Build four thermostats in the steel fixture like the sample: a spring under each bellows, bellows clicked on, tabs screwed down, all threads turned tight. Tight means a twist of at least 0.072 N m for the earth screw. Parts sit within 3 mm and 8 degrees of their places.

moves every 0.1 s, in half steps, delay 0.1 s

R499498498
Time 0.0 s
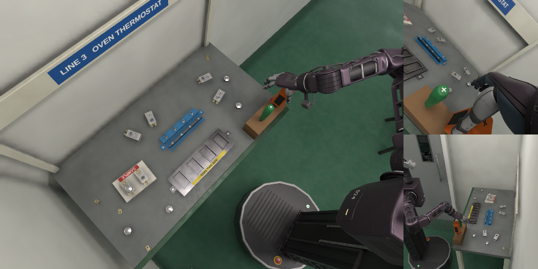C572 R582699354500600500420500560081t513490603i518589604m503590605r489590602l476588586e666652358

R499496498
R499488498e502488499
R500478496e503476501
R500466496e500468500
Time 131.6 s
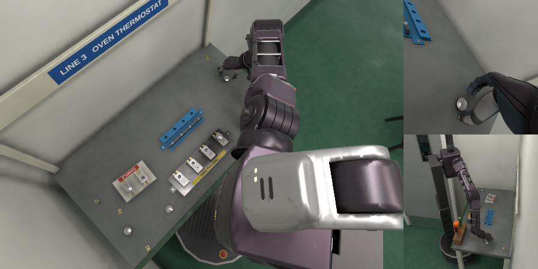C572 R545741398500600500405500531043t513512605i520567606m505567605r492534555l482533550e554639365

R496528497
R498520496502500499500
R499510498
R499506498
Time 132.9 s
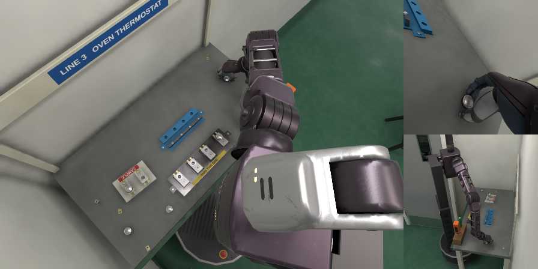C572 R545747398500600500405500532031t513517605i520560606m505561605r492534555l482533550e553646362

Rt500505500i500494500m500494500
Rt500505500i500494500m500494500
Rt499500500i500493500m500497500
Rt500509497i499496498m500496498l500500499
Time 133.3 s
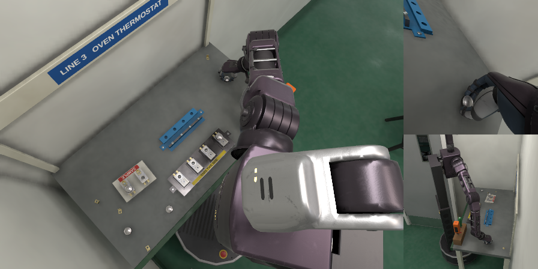C572 R545747398500600500405500532021t513521605i520554606m505555606r492534555l482533550e553646362

Rt501519494i498493497m500493496r500500498l500500498
Rt503527490i498491496m499490495l501500498
R498496496t503525491i498489496r500500497l501500498
R497480488500498500500m500488495l501500498
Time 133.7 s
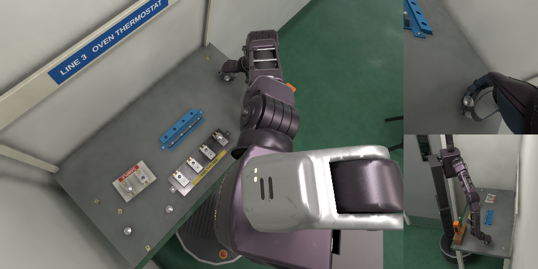C572 R545747398500600500405500532019t513522604i520552605m505555605r492534554l482533549e553646362

R492462475500494500500t502523492i498488496r500500498
R484450443500484500500m500488495r500500498l500500498
R476452412500474500500
R468458391500468500500t503523492r500500498l500500498
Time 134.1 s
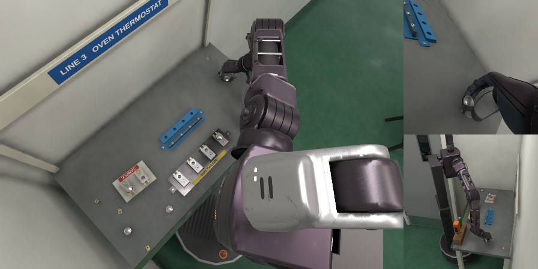C572 R544742395500600500404500529018t513523604i520552605m506555605r492534552l483533547e555636366

R466466381498466501500
R464474378498464501500r500500498l500501498
R466480377498464501500
R466484377498466501500
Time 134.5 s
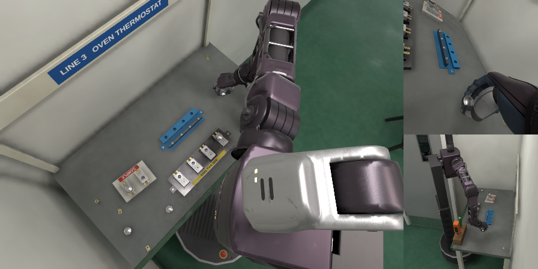C572 R537734370500600501400500505018t513523604i520552605m504554605r492534549l482533544e559624367

R467484379498466501500t502523492r500501499l500501499
R467484379499464498500
R466484377500464500500
R466488377498466501500
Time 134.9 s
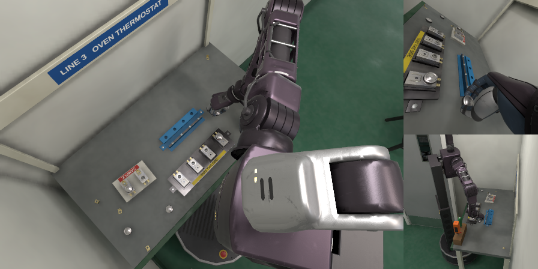C572 R530730346500600501402500481018t513523604i520552605m504554605r492534548l482534543e559622367

R467494379498466501500r499501499
R469502388500468500500
R472510403500470500500e463552496
R481520432500478500500e462548494
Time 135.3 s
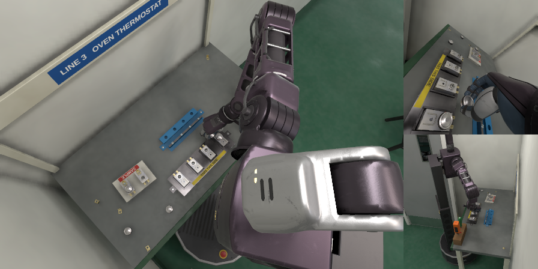C572 R524729322500600500409500459018t513523604i520552605m504554605r491535547l482535543e555629367

R487524458500488500500
R495522480500494500500
R498516490
R498512496
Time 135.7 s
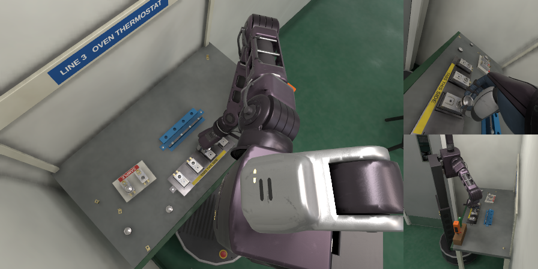C572 R521733312500600500414500449018t513523604i520552605m504554605r491535547l482535543e549638366

hold
R497502499
hold
R500500500
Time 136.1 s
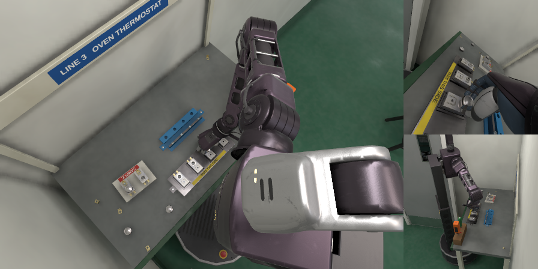C572 R521735312500600500414500449018t513523604i520552605m504554605r491535547l482535543e549639366

hold
hold
R499500498
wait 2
R498506496498500501500
R500510496
